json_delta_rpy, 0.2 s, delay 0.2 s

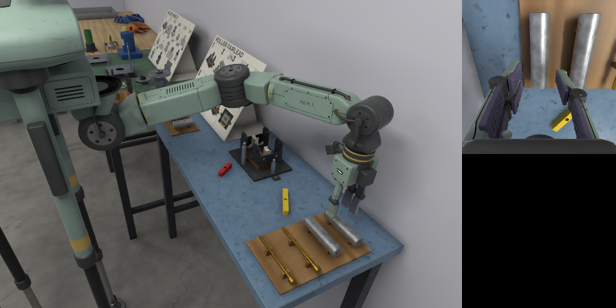R 685 -435 76, 0 0 -100, -100 2 0, 44. Base. Camera 171 -796 603, 40 72 -56, 88 -47 3

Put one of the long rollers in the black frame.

{"arm": {"position": {"x": 0.3, "y": -1.6, "z": -14.2}, "rotation": {"roll": 0.2, "pitch": 0.0, "yaw": -0.3}, "grip": 0.15}}
